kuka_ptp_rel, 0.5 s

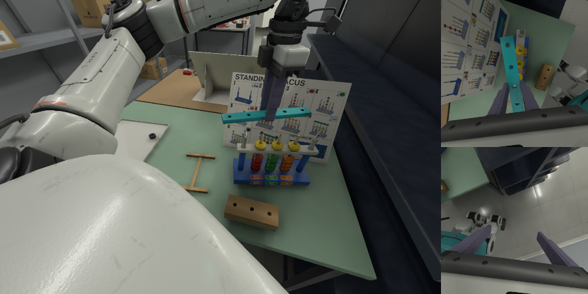R joints -16 100 59 129 -53 115 -127, 250 -340 287, 0 0 -100, 0 -100 0, 128. L joints 113 43 -92 88 -74 104 11, 485 244 254, 0 0 -100, -57 -82 0, 32. Torso joints 340. Base. Head 46 44. Camera 127 59 493, 50 52 -69, 72 -70 0

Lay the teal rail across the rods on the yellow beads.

R: PTP_REL {A1 -0.01, A2 -0.13, A3 -0.02, A4 0.07, A5 -0.07, A6 0.02, A7 -0.01}
L: PTP_REL {A1 -3.74, A2 -7.10, A3 0.25, A4 -4.41, A5 -1.80, A6 -2.92, A7 -8.04}
L: GRIP(0.5)
